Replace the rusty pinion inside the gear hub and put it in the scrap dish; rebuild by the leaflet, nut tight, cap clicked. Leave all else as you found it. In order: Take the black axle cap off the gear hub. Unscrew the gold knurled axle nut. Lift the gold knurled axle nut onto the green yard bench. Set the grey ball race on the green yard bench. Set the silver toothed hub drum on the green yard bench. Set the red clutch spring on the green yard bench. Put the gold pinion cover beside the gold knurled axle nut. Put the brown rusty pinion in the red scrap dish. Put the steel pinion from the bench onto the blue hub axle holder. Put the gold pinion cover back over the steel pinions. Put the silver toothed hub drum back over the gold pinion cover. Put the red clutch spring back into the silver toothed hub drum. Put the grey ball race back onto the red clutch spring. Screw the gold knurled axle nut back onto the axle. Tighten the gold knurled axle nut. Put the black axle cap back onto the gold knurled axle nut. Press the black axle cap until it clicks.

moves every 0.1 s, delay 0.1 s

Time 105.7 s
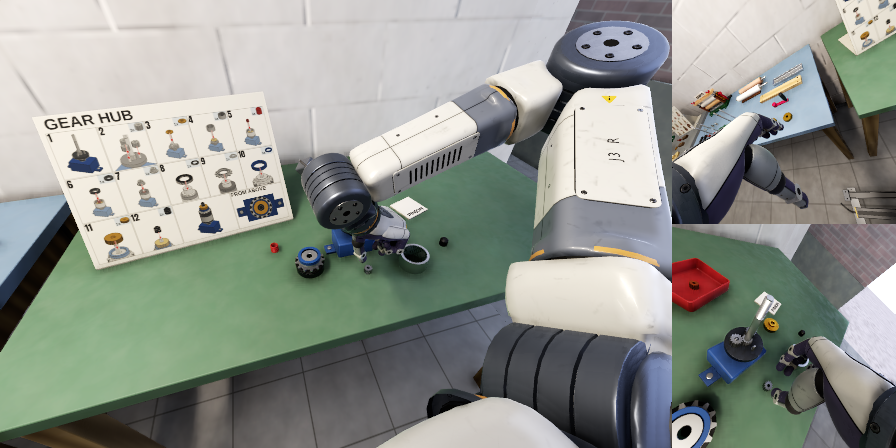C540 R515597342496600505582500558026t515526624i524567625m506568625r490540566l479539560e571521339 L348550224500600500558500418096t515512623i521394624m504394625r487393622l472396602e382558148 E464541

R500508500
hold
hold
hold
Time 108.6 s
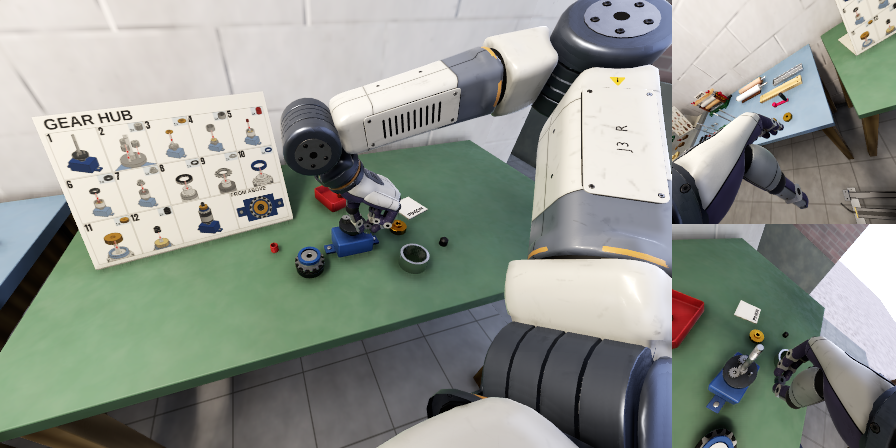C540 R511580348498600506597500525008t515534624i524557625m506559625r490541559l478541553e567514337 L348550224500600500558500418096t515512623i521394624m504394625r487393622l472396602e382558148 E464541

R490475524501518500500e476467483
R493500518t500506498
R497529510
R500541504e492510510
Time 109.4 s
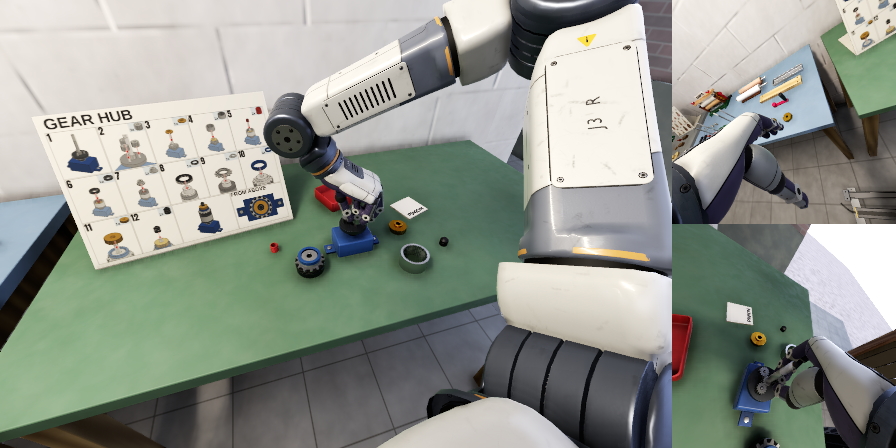C540 R508585356501600507600499503008t515534624i524557625m506559625r490542558l478541553e553503333 L348550224500600500558500418096t515512623i521394624m504394625r487393622l472396602e382558148 E464541

hold
hold
hold
hold
hold
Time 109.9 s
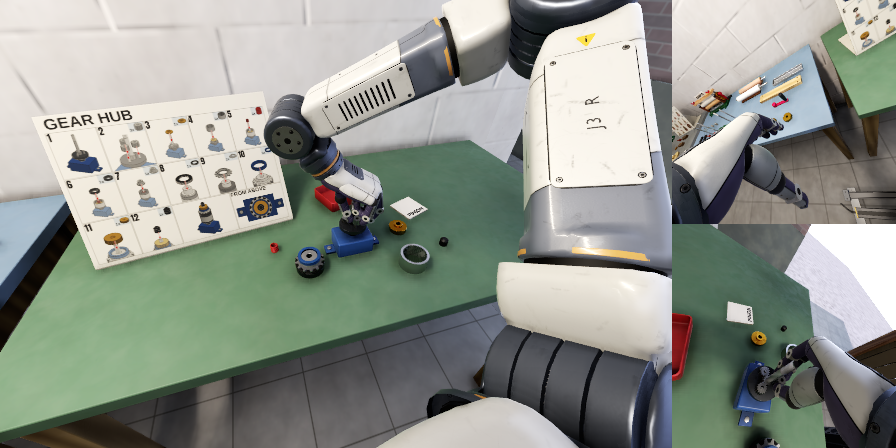C540 R508585356500600507600500503008t515534624i524557625m506559625r490542558l478541553e553503333 L348550224500600500558500418096t515512623i521394624m504394625r487393622l472396602e382558148 E464541

R499501501
R499502502
R498503502
R499504501
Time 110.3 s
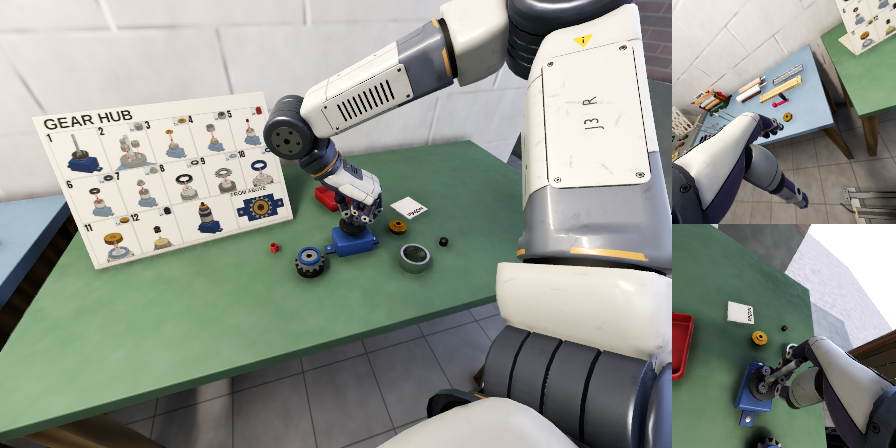C540 R508586357500600507600500503008t515534624i524557625m506559625r490542558l478541553e552503333 L348550224500600500558500418096t515512623i521394624m504394625r487393622l472396602e382558148 E464541

R500504500
R500505500
R500505501
R500504501
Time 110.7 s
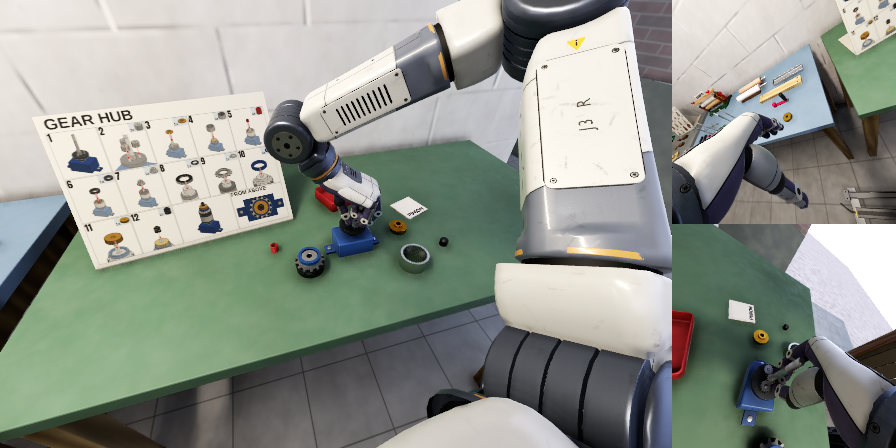C540 R507588357500600507600499503008t515534624i524557625m506559625r490542558l478541553e551504334 L348550224500600500558500418096t515512623i521394624m504394625r487393622l472396602e382558148 E464541

R500503501
R500503501
Rt500505499
Rt500504499i500499500m500497499r500500501
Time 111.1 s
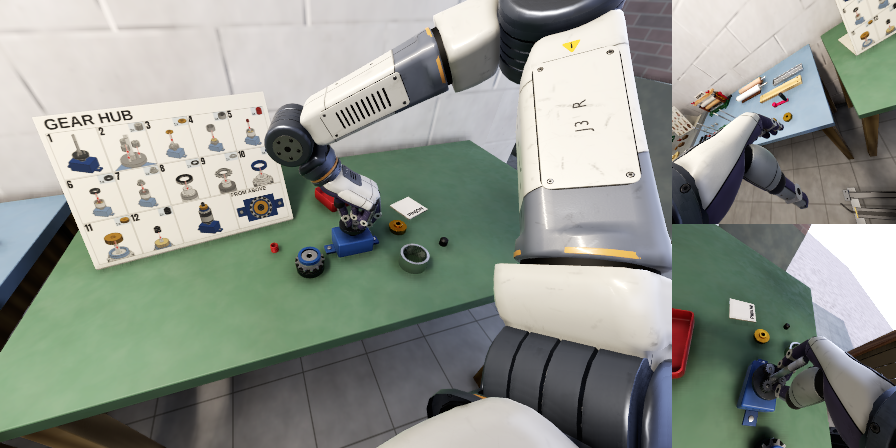C540 R508589357500600507600499503008t515534624i524557625m506559625r490542558l478541553e551504335 L348550224500600500558500418096t515512623i521394624m504394625r487393622l472396602e382558148 E464541

Rt500505499l500500501
Rt500506498m500496499
Rt500505499m500497499
Rt500501500m500499500
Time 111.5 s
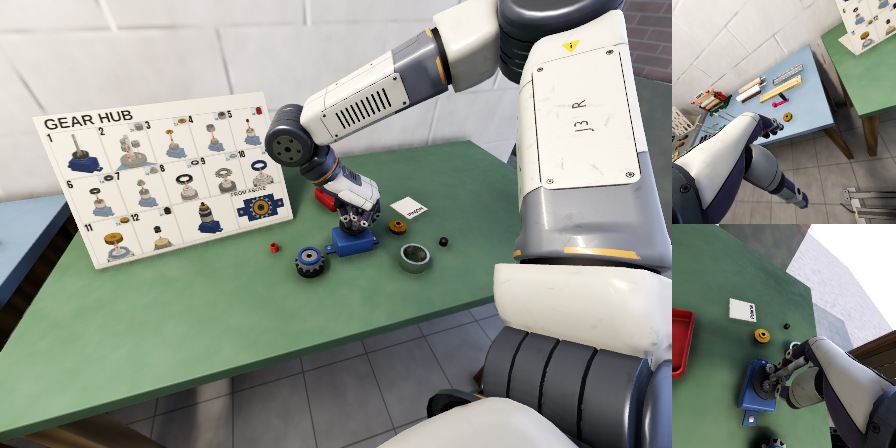C540 R508589357500600507600499503009t514534624i524557625m507559626r490542559l478541554e551504335 L348550224500600500558500418096t515512623i521394624m504394625r487393622l472396602e382558148 E464541

Rt500499500i500501500m500501500l500500499
Rt500497500i500504500m500503500
Rt500495500i500506500m500505500
Rt501494500i500507500m500507500r500500502l501499502
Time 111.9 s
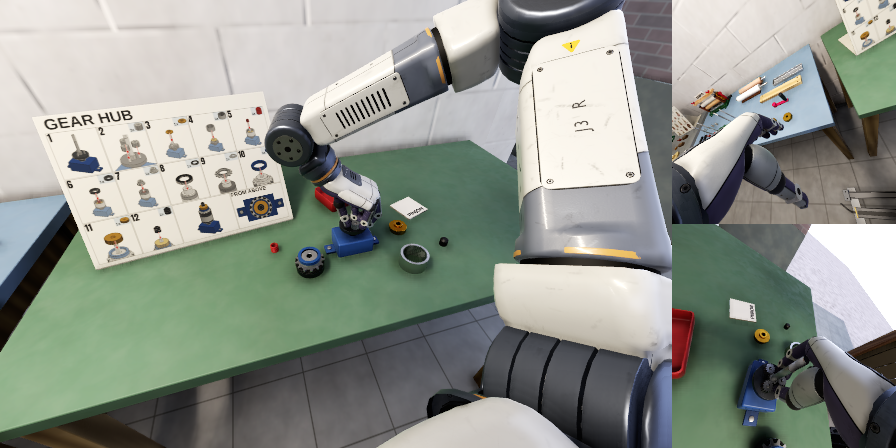C540 R508589357500600507600500503013t514532625i524559625m507561626r490542559l478541553e551504335 L348550224500600500558500418096t515512623i521394624m504394625r487393622l472396602e382558148 E464541

Rt501497500m500506500r500500503l501498503
R500500499r500501503l500499502
R500499499t500501500m500500499r500500502l500500502
R500493499m500498500r500500502l500500502
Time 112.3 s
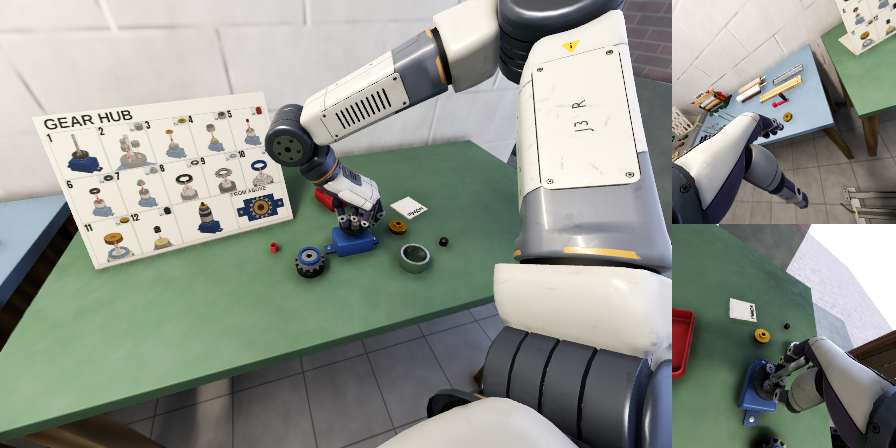C540 R508589357500600507600499503023t515528625i524565625m507567625r490542562l478539556e551504335 L348550224500600500558500418096t515512623i521394624m504394625r487393622l472396602e382558148 E464541

R500483499t500495500i500506500m500504500e503491493
R500468499t500484500i500516500m500515500r500500502l500500502e507486488
R500455500r500499501e509484485
R500448500r500499501e510484483
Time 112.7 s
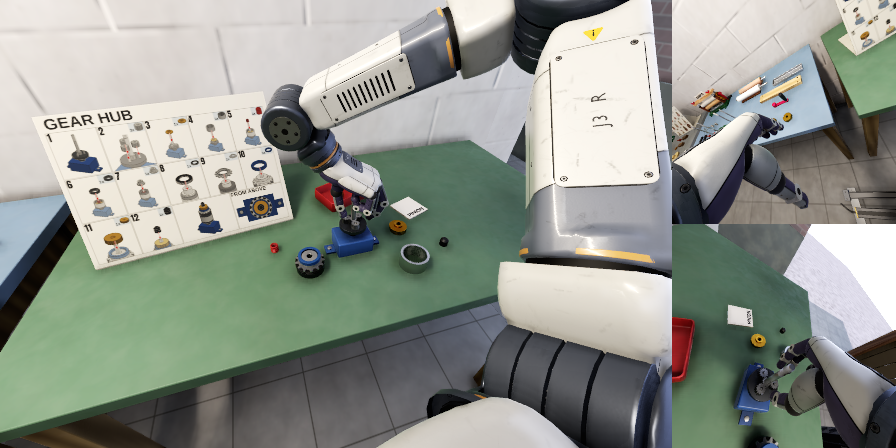C540 R508580357500600507600500503042t515519625i524575626m507576625r490542564l478539558e552501332 L348550224500600500558500418096t515512623i521394624m504394625r487393622l472396602e382558148 E464541

R502449501500497500500l501500501e511485484
R507468504500481500500r500499501e520493488
R512490507500464499500e535510498
R516506509500453498500e550533509
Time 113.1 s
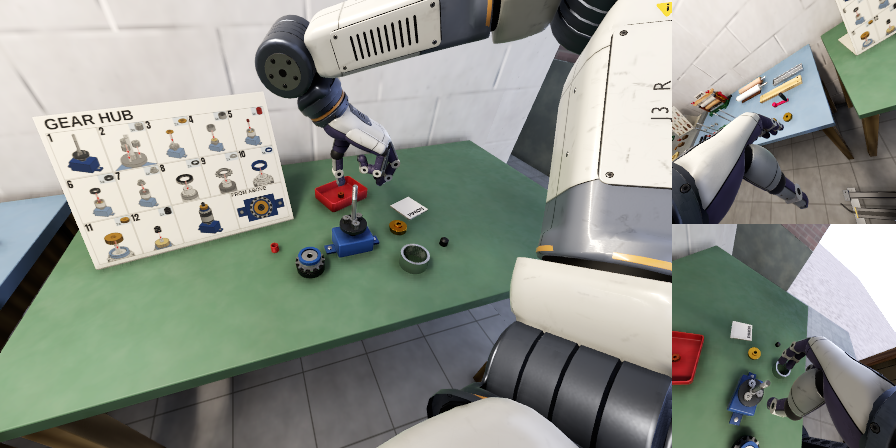C540 R509563358499600507598500520054t515512625i524581625m507581625r490541565l479539559e559496326 L349550224500600500558500418096t515512623i521394624m504394625r487393622l472396602e383558148 E464541

R517510511500450498500e558547511
R517512511500449498500e561558508
R516511510500449498500e561568503
R516511510500449498500e558577496
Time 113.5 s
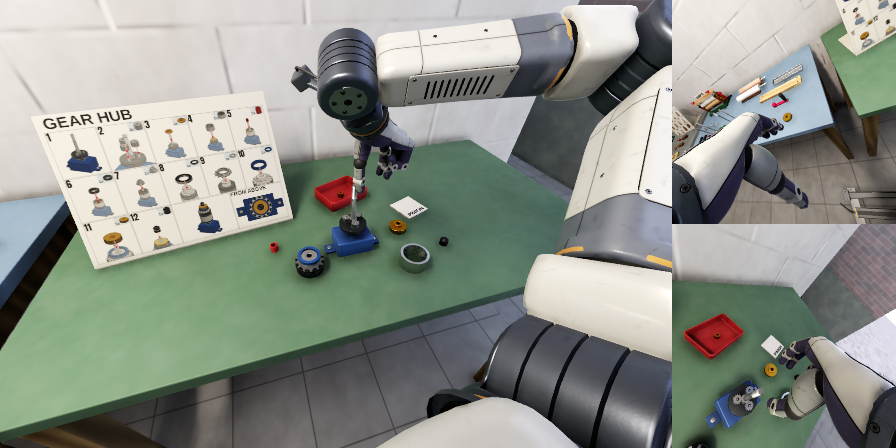C540 R516567362497600505562498578054t515512625i524581625m507581625r490540566l479539559e580513329 L348550224500600500558500418096t515512623i521394624m504394625r487393622l472396602e382558148 E464541

R517511510500450498500e553578486
R517511510500450498500e546572477
R514509508500449498500
R512509507500448498500
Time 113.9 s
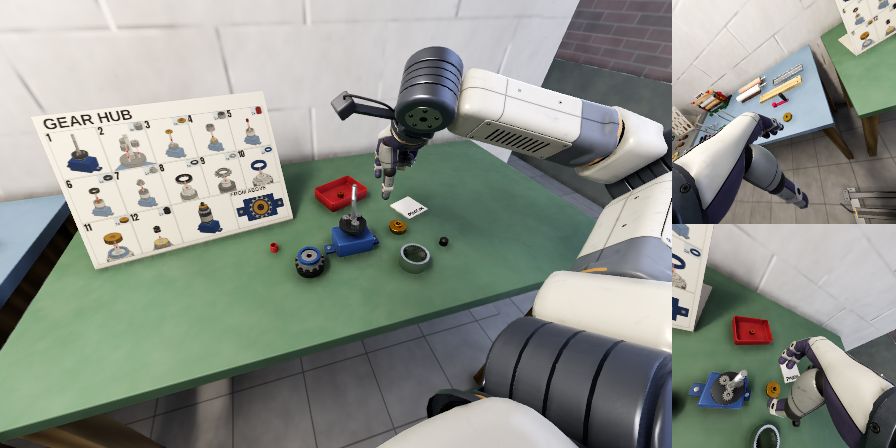C540 R522571366497600502496498600054t515512625i524581625m507581625r490540566l479539559e602543324 L348550224500600500558500418096t515512623i521394624m504394625r487393622l472396602e382558148 E464541

R511509506500449499500
R510509506500449499500e511531483
R509509506500448499500e504517492
R508509506500448499500e502501498
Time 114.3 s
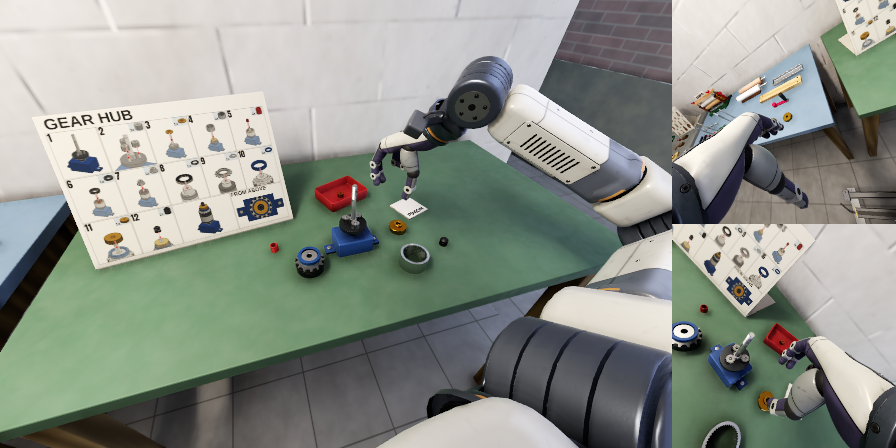C540 R526575368498600500431499573054t515512625i524581625m507581625r490540566l479539559e610560315 L348550224500600500558500418096t515512623i521394624m504394625r487393622l472396602e382558148 E464541

R509512506501451498500e498493503
R512522508501468499500
R516532510
R515541508
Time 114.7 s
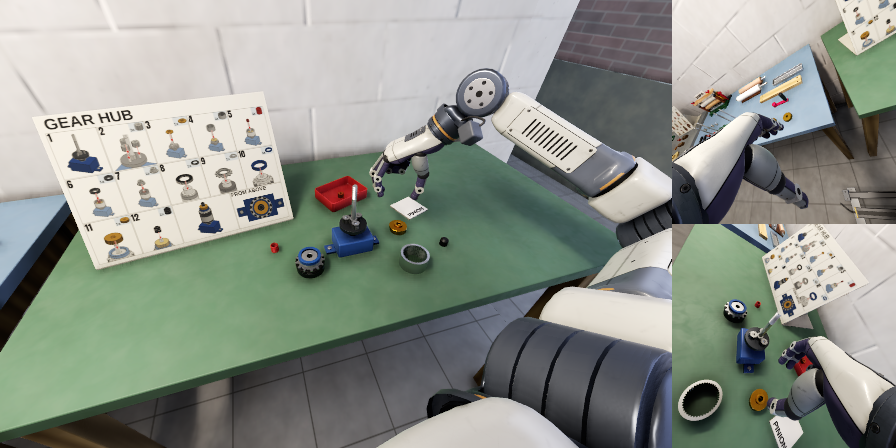C540 R531582371500600500403500526054t515512625i524581625m507581625r490540566l479539559e610560315 L349550224500600500558500418096t515512623i521394624m504394625r487393622l472396602e383558148 E464541

R511542506
R505534503
R501524501
R500512500
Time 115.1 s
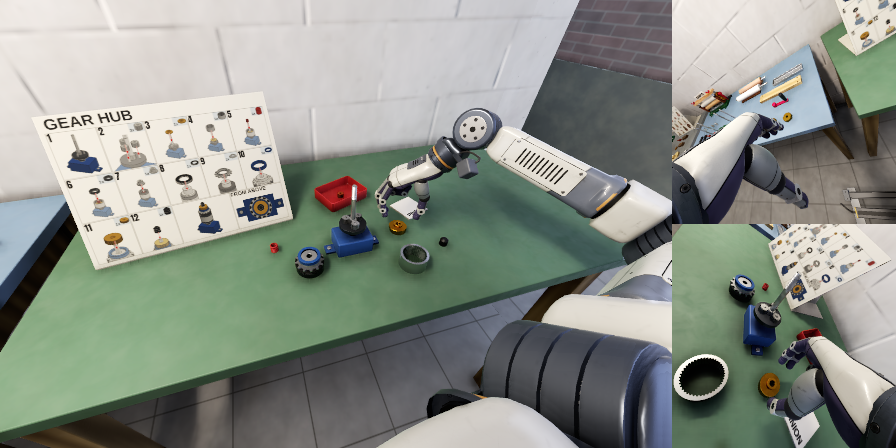C540 R535597373500600500403500526054t515512625i524581625m507581625r490540566l479539559e612564311 L348550224500600500558500418096t515512623i521394624m504394625r487393622l472396602e382558148 E464541

hold
hold
R500500500
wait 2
R500506500
R499512500
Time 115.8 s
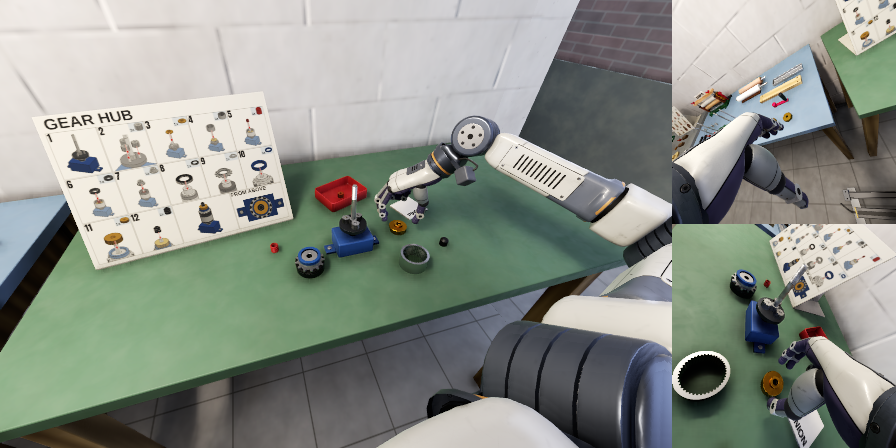C540 R535599373500600500403500526054t515512625i524581625m507581625r490540566l479539559e612564311 L348550224500600500558500418096t515512623i521394624m504394625r487393622l472396602e382558148 E464541

R499515500e501497499
R500514500t500505500i500495500m500495500e502496498
R500509500
R500504500t500505500i500495500m500495500
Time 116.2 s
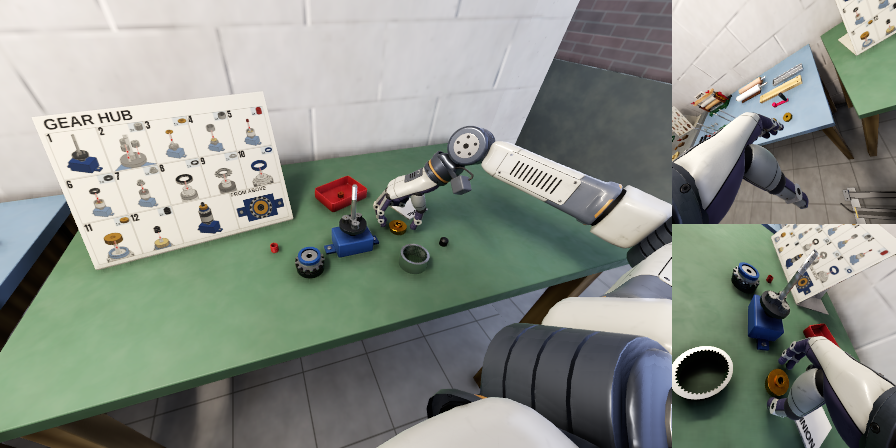C540 R534604373500600500403500526052t515513625i524580625m507580625r490540566l479539559e613563310 L348550224500600500558500418096t515512623i521394624m504394625r487393622l472396602e382558148 E464541

R500501500t500504500i500495500m500495500
Rt500504500i500495500m500495500
Rt500504500i500495500m500495500
Rt500505500i500495500m500495500
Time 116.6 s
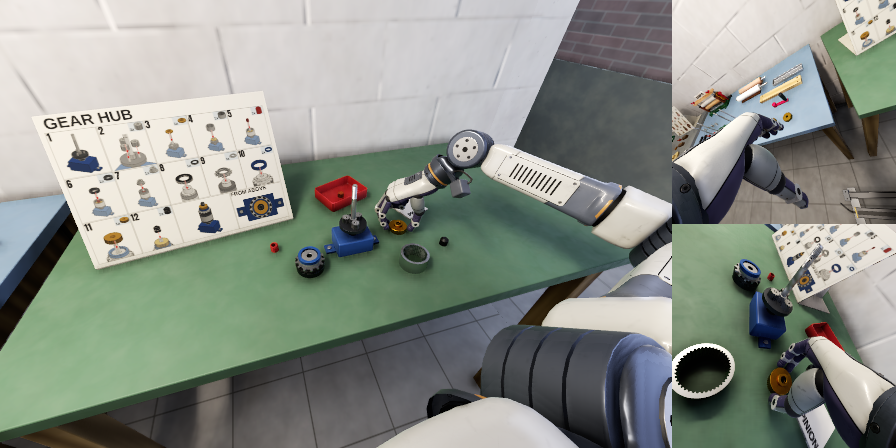C540 R534605373500600500403500526039t515519625i524573625m506573625r490540566l479539559e613563310 L348550224500600500558500418096t515512623i521394624m504394625r487393622l472396602e382558148 E464541

Rt500502500i499499500m500499500
Rt501507498i499498499m500498499r500500499l500500499
Rt501511498i499496499m500497499r500500497l500500497
Rt501512498i499495499m500495499
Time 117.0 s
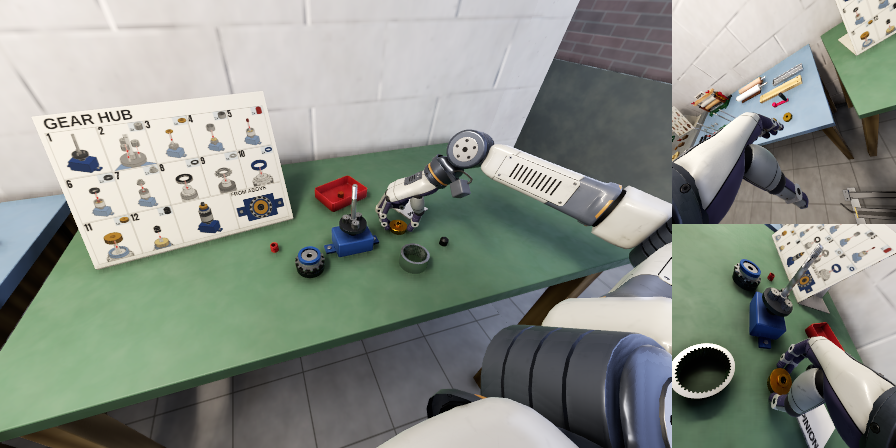C540 R534605373500600500403500526037t515519625i524571625m507572625r490540566l479539559e613563310 L348550224500600500558500418096t515512623i521394624m504394625r487393622l472396602e382558148 E464541

Rt500512498i499494499m500494498r500500497l501500497
R500495500r500500497l501501498
R500486500t500511498l501501498
R500472500t501509499i500496499m499495499r500500497l500500498
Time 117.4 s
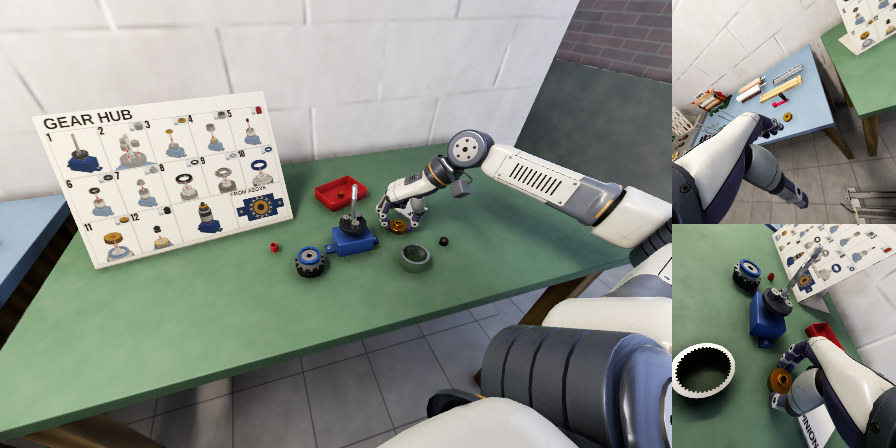C540 R535605373500600500403500526035t515521624i523571625m507571625r490540562l479540555e613563310 L348550224500600500558500418096t515512623i521394624m504394625r487393622l472396602e382558148 E464541

R499456500t501507499m499496499l500500498
R496446498t501508499r500501497l500500498
R490442495t501510498l500501498
R481445491t501511498i499495499m500495498r499501498
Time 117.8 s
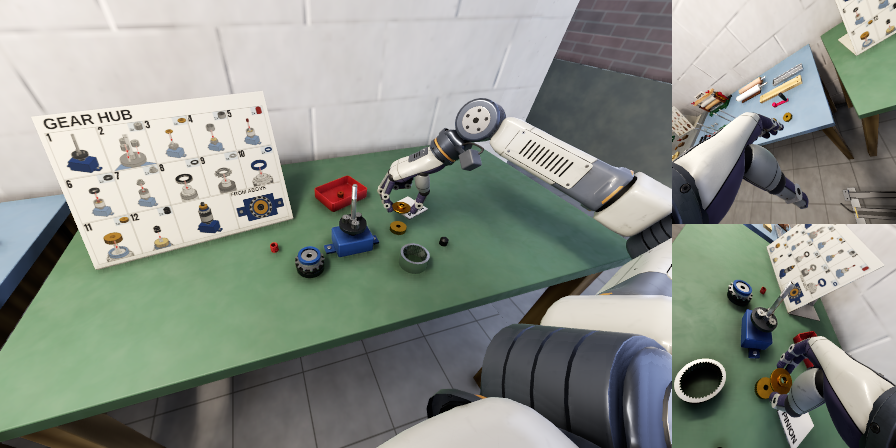C540 R534589373500600500403500526036t515520624i524570625m506571625r491540559l479540553e612561312 L348550224500600500558500418096t515512623i521394624m504394625r487393622l472396602e382558148 E464541

R471450487r499501499
R463459483l500501499
R458465480m500495499r500501499
R456475479e483471516
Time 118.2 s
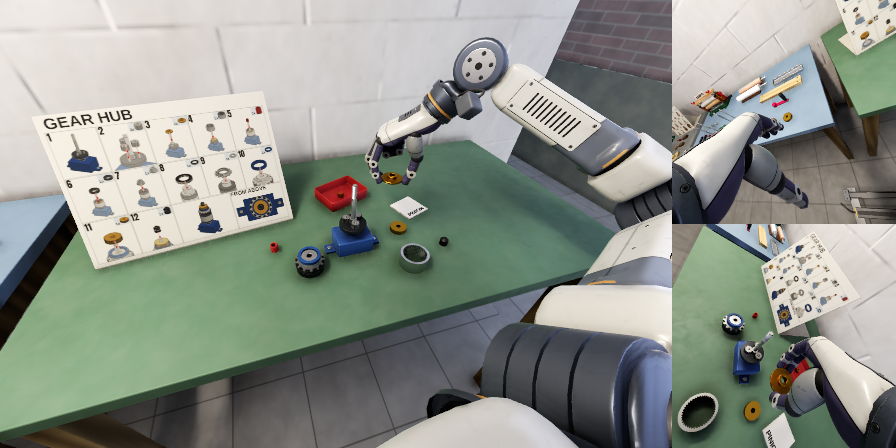C540 R523568368500600500403500526035t515521624i524571625m506571625r490542557l478541551e607552320 L348550224500600500558500418096t515512623i521394624m504394625r487393622l472396602e382558148 E464541

R459489481e486477513
R471502486e491488508
R486515493e497500503
R497516499t500507499i500496500m500496499r500501500e502505499
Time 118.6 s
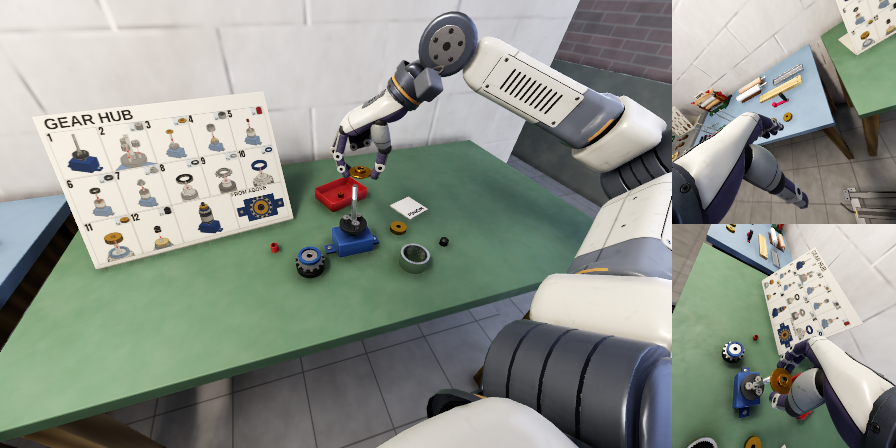C540 R508563361500600500403500526035t515521624i524571625m506571625r490542556l478542551e601543325 L349550224500600500558500418096t515512623i521394624m504394625r487393622l472396602e383558148 E464541

R501510500l500500501e502503498
Rr500500501
hold
hold
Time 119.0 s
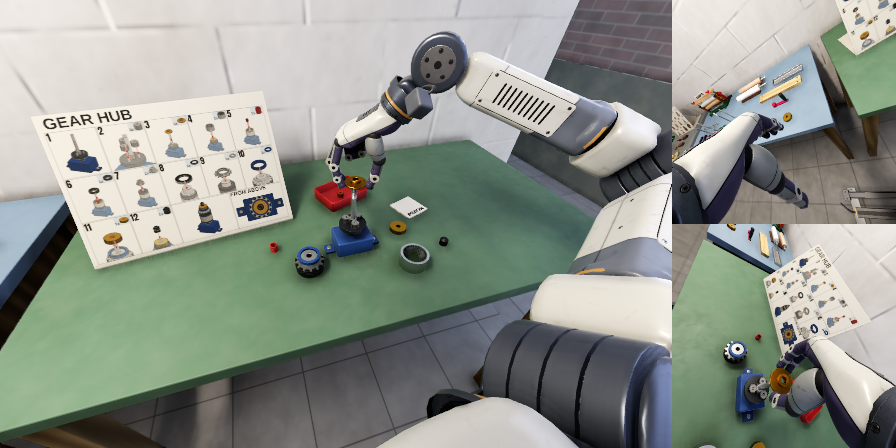C540 R507567360500600500403500526036t515520624i524571626m506572625r490543556l478542551e601544325 L348550224500600500558500418096t515512623i521394624m504394625r487393622l472396602e382558148 E464541

hold
hold
R500501500
R499502500
R499504500
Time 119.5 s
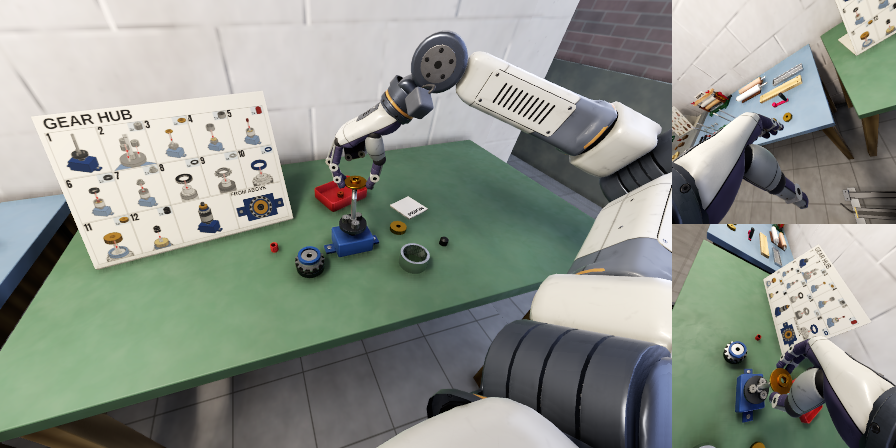C540 R507567360500600500403500526036t515520624i524570626m506572625r490542557l478542552e601544325 L348550224500600500558500418096t515512623i521394624m504394625r487393622l472396602e382558148 E464541

R499505500
R500505500
R500504500
R500503500
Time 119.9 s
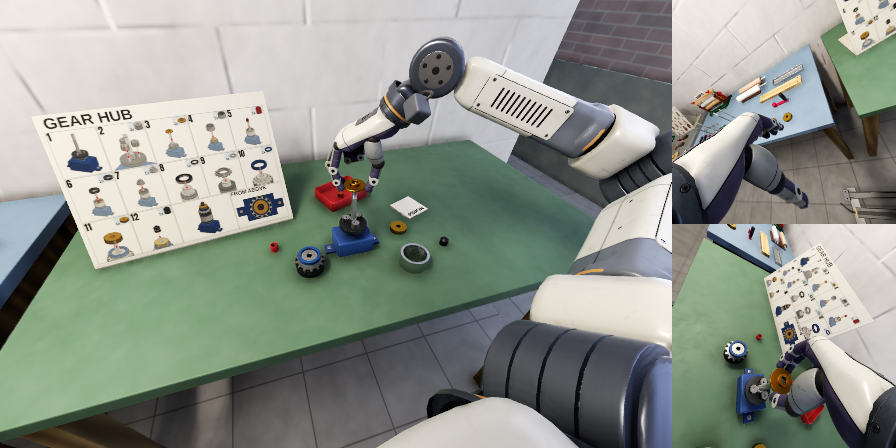C540 R506569360500600500403500526036t515520624i524570626m506572625r490542557l478542552e602545325 L348550224500600500558500418096t515512623i521394624m504394625r487393622l472396602e382558148 E464541

hold
hold
hold
R500506500
R500514500
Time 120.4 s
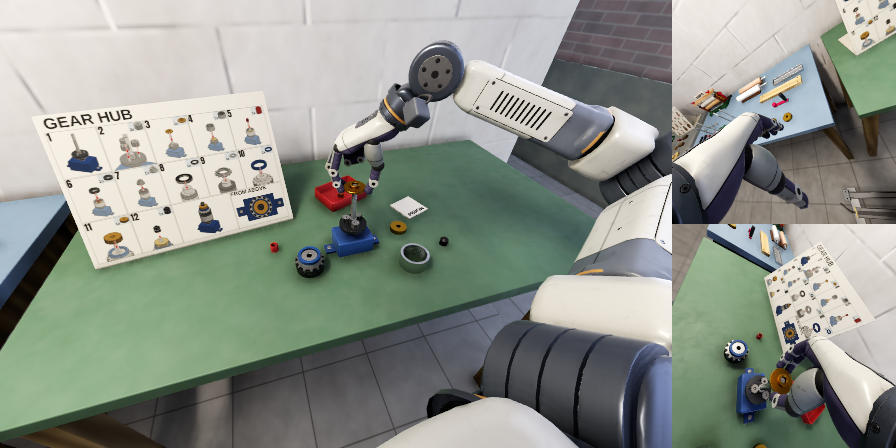C540 R506570360500600500403500526036t515520624i524570626m506572625r490542557l478542552e602545325 L348550224500600500558500418096t515512623i521394624m504394625r487393622l472396602e382558148 E464541

R500524500
R501530500
R501529500
R500524500
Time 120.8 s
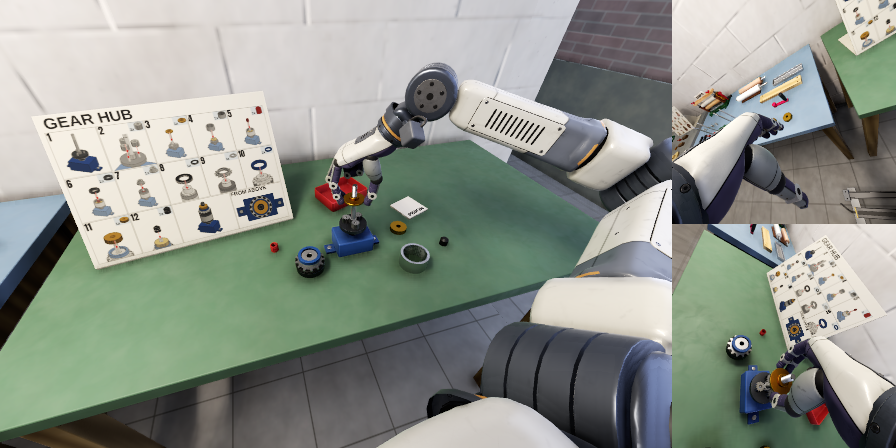C540 R506578360500600500403500526036t515520624i524570626m506571625r490542557l478542552e603548324 L348550224500600500558500418096t515512623i521394624m504394625r487393622l472396602e382558148 E464541

R500517500
R500513500t500506499i499497499m500497499
R500508499t500502500i500499500m500499500
R500505500t500499500i500501500m500501500
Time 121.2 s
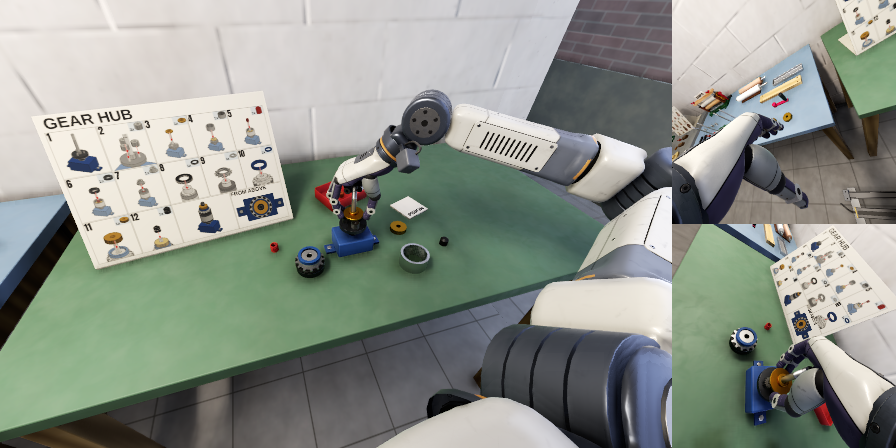C540 R506586360500600500403500526036t515520624i524570626m506571625r490542557l478542552e604550323 L348550224500600500558500418096t515512623i521394624m504394625r487393622l472396602e382558148 E464541

R500502500t500497500i500503500m500503500
Rt500495500i500505500m500505500
Rt500493500i500510500m500509500r500499504l501498502
Rt501496500i500507500m500506500l500499503
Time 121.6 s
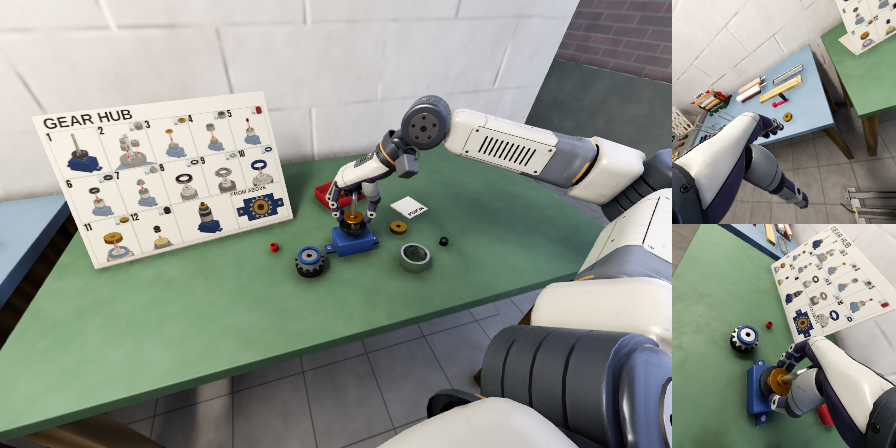C540 R506587360500600500403500526042t514517625i524574626m506575625r490542557l478542552e604550323 L348550224500600500558500418096t515512623i521394624m504394625r487393622l472396602e382558148 E464541

Rl501497504
R500498500r500500502l500499505
R500491500r500500502
R500480500t500493500i500507500m500508500r500500502
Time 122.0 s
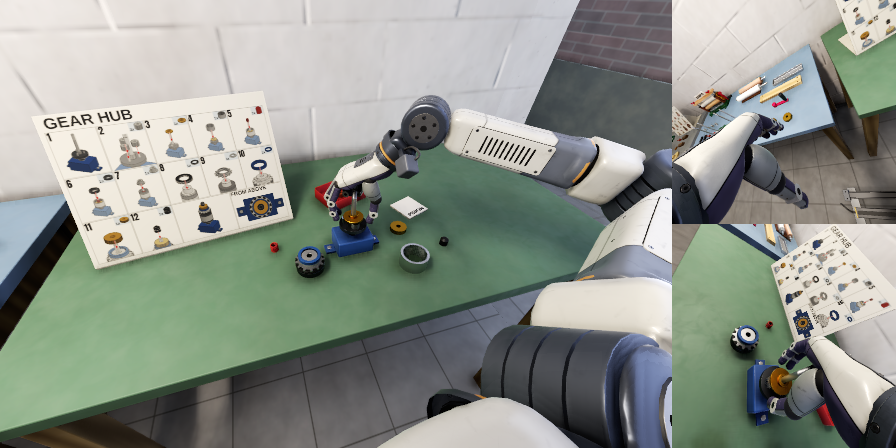C540 R507587360500600500403500526053t515513625i524581626m506581625r490541561l479539556e604550323 L348550224500600500558500418096t515512623i521394624m504394625r487393622l472396602e382558148 E464541

R500466500t500491500i500509500m500509500r500500502l501500502
R499455500r500500502
R500448500r500500502
R505453498t500499500
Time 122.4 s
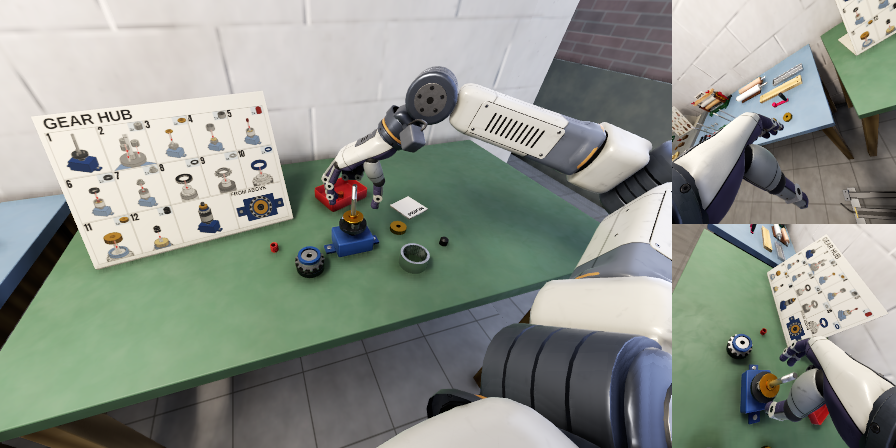C540 R506575360500600500403500526068t515505625i524589626m506589625r490541564l479539560e603547324 L348550224500600500558500418096t515512623i521394624m504394625r487393622l472396602e382558148 E464541

R520477492r500499501
R535501486
R544517482
R545523482
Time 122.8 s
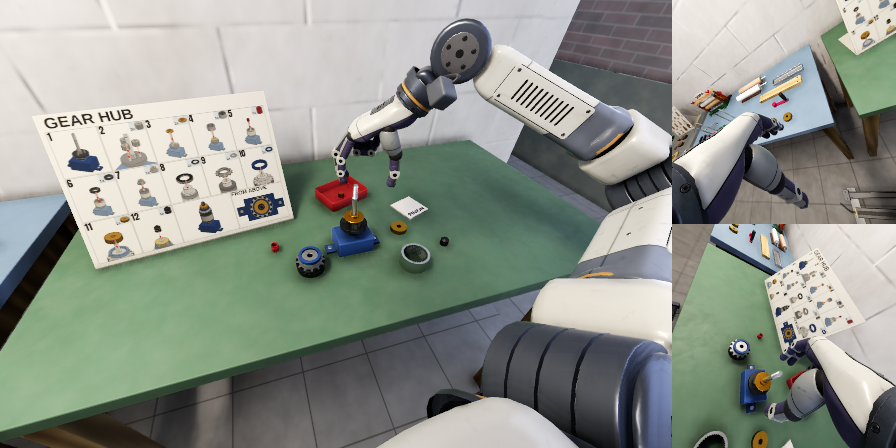C540 R514564357500600500403500526070t515504625i524589626m506589625r490540566l479539560e606549321 L349550224500600500558500418096t515512623i521394624m504394625r487393622l472396602e383558148 E464541

R542528483e520546466
R537531485e514546467
R529535487
R523538491
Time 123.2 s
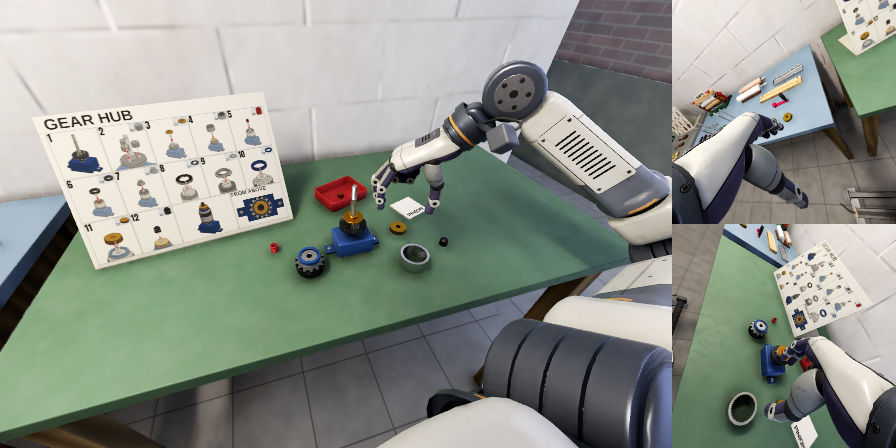C540 R531575350499600500403499526070t515504625i524589626m506589625r490540566l479539560e614568308 L348550224500600500558500418096t515512623i521394624m504394625r487393622l472396602e382558148 E464541

R515541494
R509539496e504520476
R504531498e502514484
R501521500
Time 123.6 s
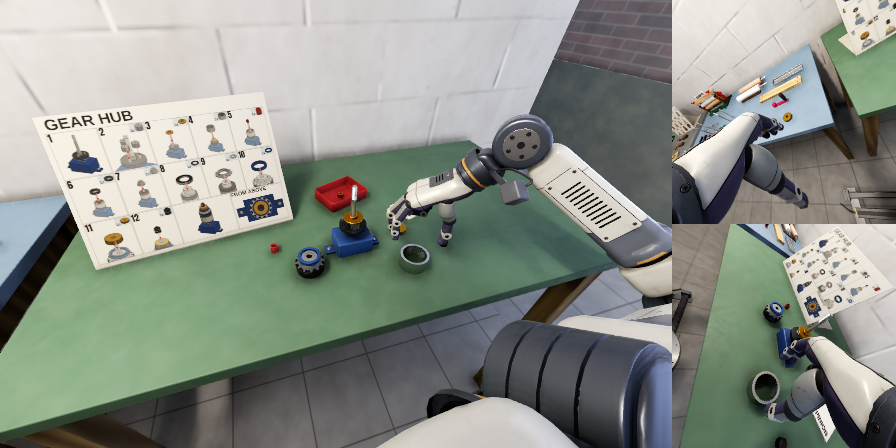C540 R538591347500600500403500526070t515504625i524589626m506589625r490540566l479539560e617579296 L348550224500600500558500418096t515512623i521394624m504394625r487393622l472396602e382558148 E464541

R500510500
R500503500
hold
hold
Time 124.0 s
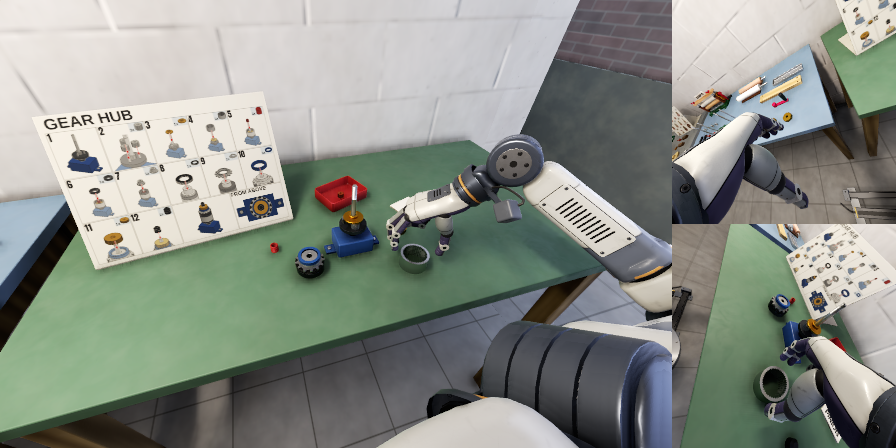C540 R538597347500600500403500526070t515504625i524589626m506589625r490540566l479539560e617581293 L348550224500600500558500418096t515512623i521394624m504394625r487393622l472396602e382558148 E464541

hold
R500506500
R500511500
R500514499
R500512500t500504500i500497500m500495500
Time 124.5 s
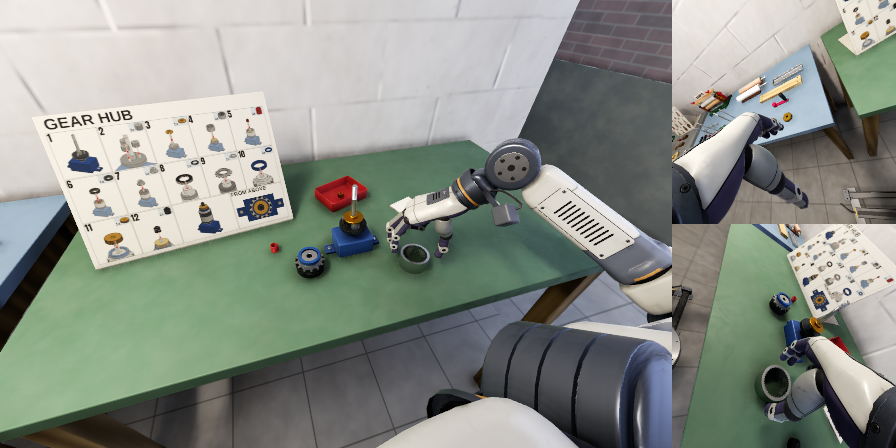C540 R538599347500600500403500526070t515504625i524589626m506589625r490540566l479539560e617581292 L348550224500600500558500418096t515512623i521394624m504394625r487393622l472396602e382558148 E464541

R500509500
Rt500504500i500497500m500495500
R500501500t500504500i500497500m500495500
Rt500504500i500496500m500495500
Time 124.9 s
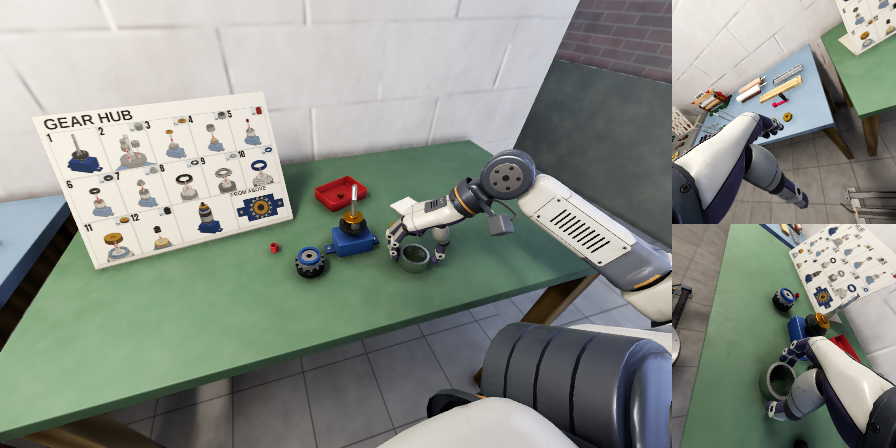C540 R538603347500600500403500526063t515508625i524587626m506585625r490540566l479539560e618581290 L348550224500600500558500418096t515512623i521394624m504394625r487393622l472396602e382558148 E464541

Rt500504500m500495500
Rt500504500i500496500m501500500
Rt500499500i500496500
Ri500496500m500501500
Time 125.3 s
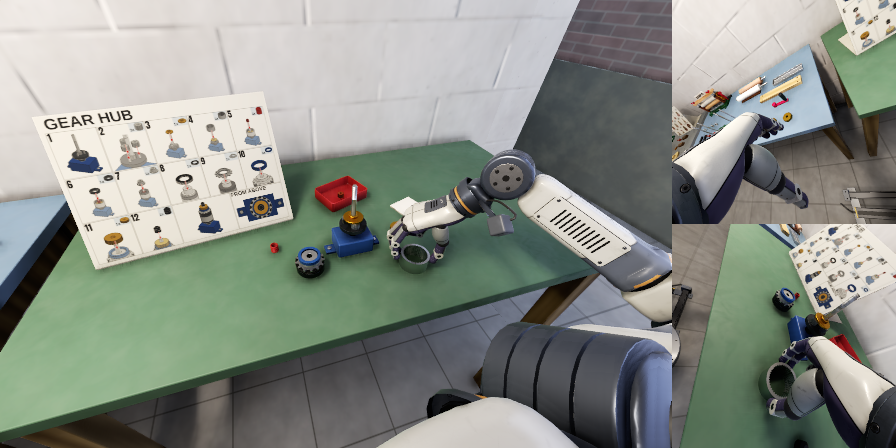C540 R538603347500600500403500526055t515511625i524582626m506581626r490540566l479539560e618581290 L348550224500600500558500418096t515512623i521394624m504394625r487393622l472396602e382558148 E464541

Ri500495500
Rt500504500i499498500m500498500
Rt500513499i499495499m500494499r500500498l500500498
Rt501521497i499491498m500490498r500500497l500500497
Rt501522497i499489498m500490498
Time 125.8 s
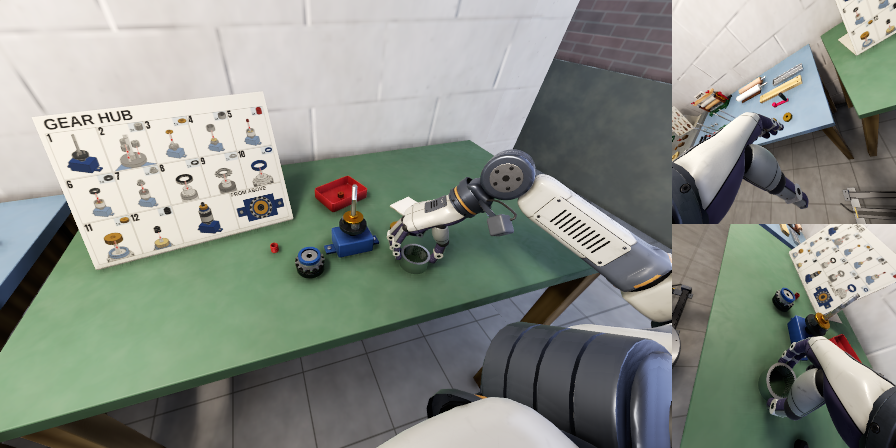C540 R538603347500600500403500526052t515512625i524579626m506580625r490540564l479539559e617581290 L348550224500600500558500418096t515512623i521394624m504394625r487393622l472396602e382558148 E464541

R500500500t501522496i499487498m500488497r500500497l501500497
Rt501522496r500500497
R500496500l501501498
R500488500r500500497l500500498e498500506
R499474500e497497512
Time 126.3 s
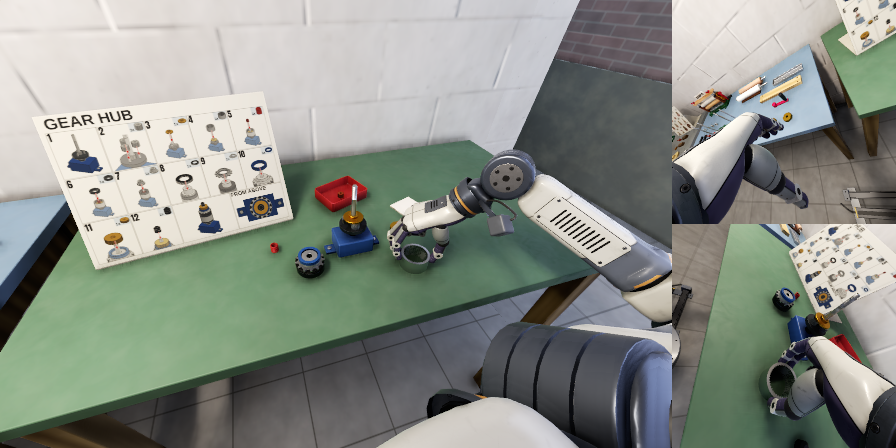C540 R538602347500600500403500526051t515513624i524578625m507579625r491540560l479540555e618581291 L348550224500600500558500418096t515512623i521394624m504394625r487393622l472396602e382558148 E464541

R498459501r499501497l500500498e497490519
R494449502e496481526
R488446505e494472533
R480449509t502523496r500501499l500501499e491464537
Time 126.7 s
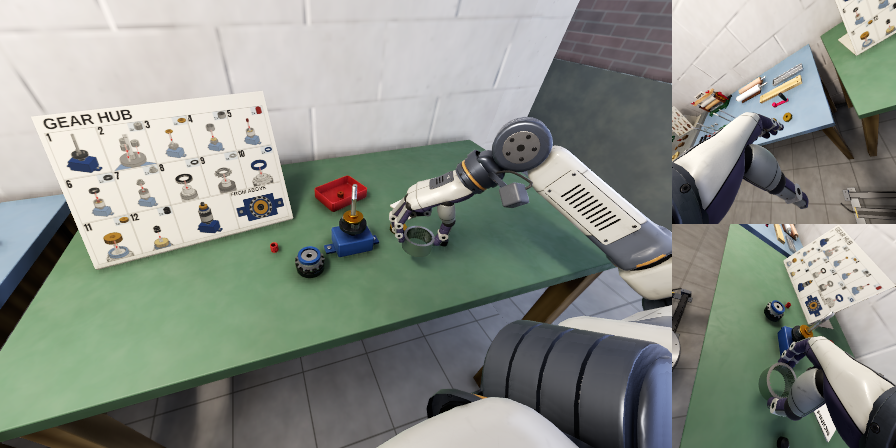C540 R537588347500600500403500526051t515513624i524578625m507579625r490541557l479540553e616577298 L348550224500600500558500418096t515512623i521394624m504394625r487393622l472396602e382558148 E464541

R471454512e488459539
R464460515
R459464516r500501499l500501499
R457467518
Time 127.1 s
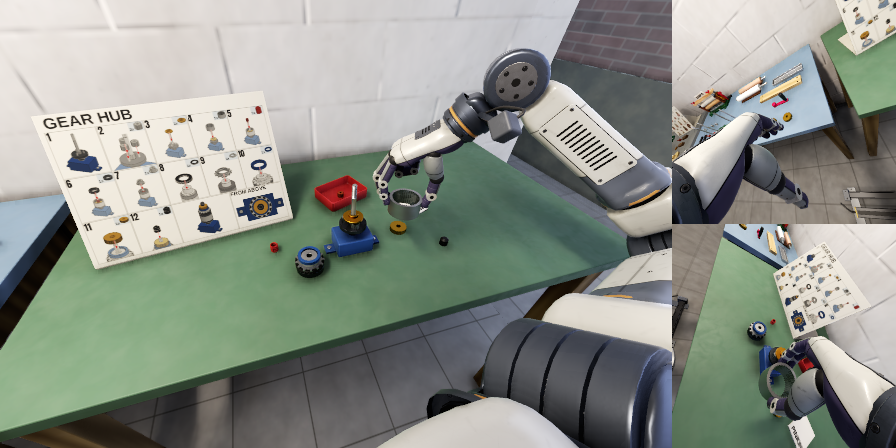C540 R527568352500600500403500526050t515513624i524578625m507579625r490541557l478541552e611561313 L348550224500600500558500418096t515512623i521394624m504394625r487393622l472396602e382558148 E464541

R457470518
R464487515
R475515510
R488540506
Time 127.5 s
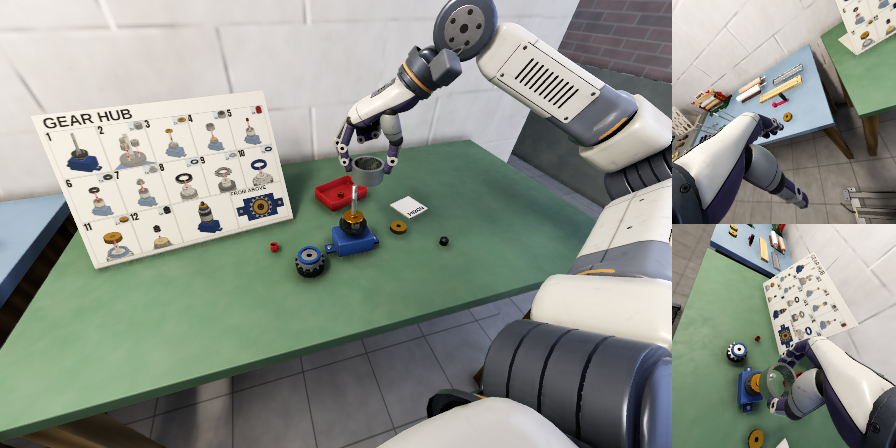C540 R510557359500600500403500525050t515513624i524578625m507579625r490542556l478542551e601543325 L349550224500600500558500418096t515512623i521394624m504394625r487393622l472396602e382558148 E464541

R497551502
R501546500
R501533499
R500519499
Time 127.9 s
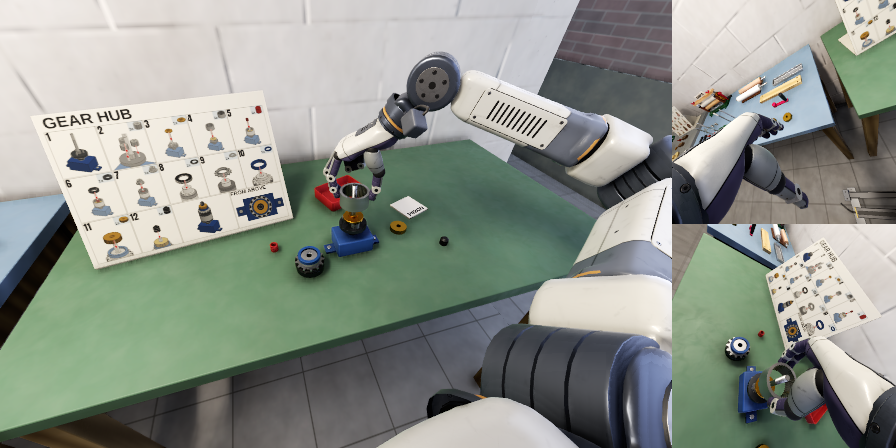C540 R506575360500600500403500526050t515513624i524578625m507579625r490542556l478542551e602548324 L348549224500600500558500418096t515512623i521394624m504394625r487393622l472396602e382558148 E464541

hold
hold
hold
hold
hold
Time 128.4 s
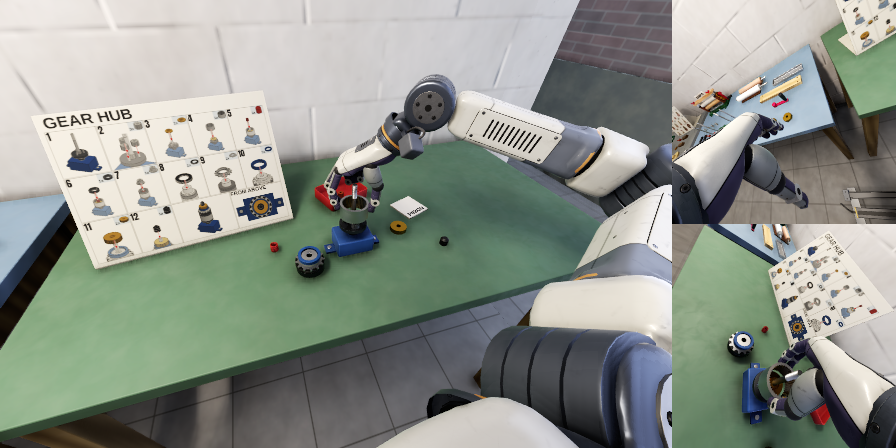C540 R507580360500600500403500526050t515513624i524578625m507579625r490542556l478542551e603549324 L348550224500600500558500418096t515512623i521394624m504394625r487393622l472396602e382558148 E464541

R500500500
R500501500
R500503500
R500504499
R499505499
R499505500
